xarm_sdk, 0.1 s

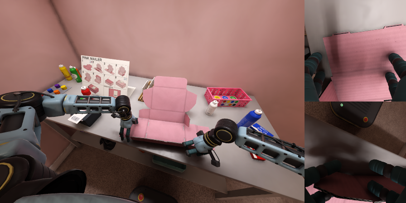R 363 -107 29, -11 31 -95, -42 85 32, 36, tips 18 -26 111, 19 26 111, -19 26 111, -19 -26 110. L 392 245 16, 0 1 -100, 100 0 0, 109, tips 19 63 131, 19 -62 131, -19 -62 131, -19 63 131. Base. Head 17 45. Camera 131 24 572, 68 21 -71, 29 -96 0
right.set_servo_cartesian([363.3, -107.2, 29.2, 161.1, 2.0, -154.6])
right.set_gripper_position(278)
right.move_thumb(18.4, -26.3, 110.6)
right.move_index(18.6, 26.4, 110.7)
right.move_middle(-18.6, 26.3, 110.6)
right.move_ring(-18.6, -26.2, 110.5)
left.set_servo_cartesian([391.7, 244.6, 16.4, -179.8, -0.4, 90.1])
left.set_gripper_position(828)
left.move_thumb(18.5, 62.5, 130.7)
left.move_index(18.6, -62.5, 131.2)
left.move_middle(-18.6, -62.4, 131.0)
left.move_ring(-18.6, 62.7, 130.7)
base.move(0.0, 0.0, 0.0)
head.move(17.1, 44.8)

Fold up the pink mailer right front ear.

right.set_servo_cartesian([357.4, -74.8, 11.7, 169.4, -2.2, -172.4])
right.set_gripper_position(274)
right.move_thumb(18.4, -26.8, 110.5)
right.move_index(18.6, 26.8, 110.8)
right.move_middle(-18.6, 26.7, 110.6)
right.move_ring(-18.6, -26.5, 110.4)
left.set_servo_cartesian([392.0, 244.8, 15.9, -179.8, -0.4, 90.1])
left.set_gripper_position(826)
left.move_thumb(18.5, 62.4, 130.7)
left.move_index(18.6, -62.3, 131.3)
left.move_middle(-18.6, -62.9, 131.0)
left.move_ring(-18.6, 62.9, 130.5)
head.move(17.0, 44.8)
